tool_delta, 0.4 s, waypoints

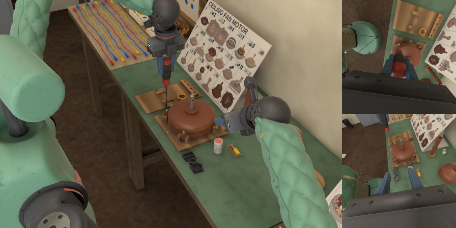R 151 718 825, -34 64 69, 90 0 44, 46. L -20 737 1095, -1 100 1, 89 0 46, 29. Camera 963, 0 65 76, 100 1 0

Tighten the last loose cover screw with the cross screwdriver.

R500500500500500500500 L496500515500501500471
